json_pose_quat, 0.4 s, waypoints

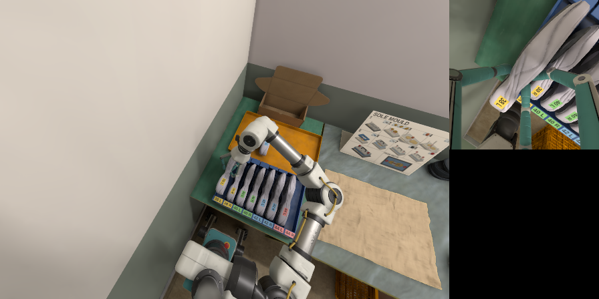R 454 99 168, -24 19 -95, 3 -98 -20, 22, tips 0 -28 199, 9 9 197, -9 8 197. Base. Camera 228 22 903, 40 18 -90, 41 -91 0
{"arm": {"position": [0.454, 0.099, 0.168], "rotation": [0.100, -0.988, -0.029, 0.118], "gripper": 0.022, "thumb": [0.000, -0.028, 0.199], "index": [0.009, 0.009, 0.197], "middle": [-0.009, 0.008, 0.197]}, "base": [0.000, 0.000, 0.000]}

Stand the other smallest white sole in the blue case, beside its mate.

{"arm": {"position": [0.453, 0.098, 0.106], "rotation": [0.096, -0.988, -0.042, 0.112], "gripper": 0.007, "thumb": [0.000, -0.004, 0.192], "index": [0.009, -0.008, 0.194], "middle": [-0.010, -0.008, 0.194]}}
